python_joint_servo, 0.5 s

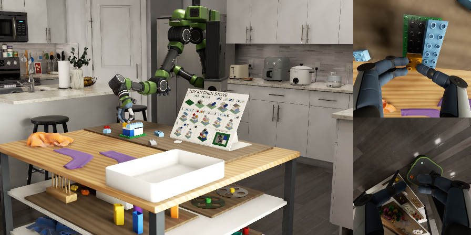R joints 0 -23 141 23 -85 147, 346 -174 996, 0 0 -100, -79 -62 0, 21, tips 0 -19 129, 12 18 131, -12 18 131. L joints 68 29 74 140 98 78, 226 766 959, -1 -1 -100, -89 45 0, 14, tips 0 17 130, 12 -15 130, -12 -15 131. Torso joints 710. Base. Camera -762 2923 1410, 30 -94 -18, -95 -30 0
right.servo_j([-0.006, -0.397, 2.456, 0.406, -1.482, 2.569])
right.gripper.move(0.021)
right.move_thumb(0.000, -0.019, 0.129)
right.move_index(0.012, 0.018, 0.131)
right.move_middle(-0.012, 0.018, 0.131)
left.servo_j([1.184, 0.503, 1.299, 2.435, 1.707, 1.355])
left.gripper.move(0.014)
left.move_thumb(0.000, 0.017, 0.130)
left.move_index(0.012, -0.015, 0.130)
left.move_middle(-0.012, -0.015, 0.131)
torso.move(0.710)
base.move(0.000, 0.000, 0.000)

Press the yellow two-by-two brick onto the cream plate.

right.servo_j([-0.013, -0.396, 2.456, 0.402, -1.481, 2.574])
right.move_index(0.012, 0.018, 0.130)
left.servo_j([1.184, 0.497, 1.262, 2.438, 1.675, 1.382])
left.gripper.move(0.000)
left.move_thumb(0.000, 0.008, 0.126)
left.move_index(0.012, -0.008, 0.127)
left.move_middle(-0.012, -0.008, 0.127)
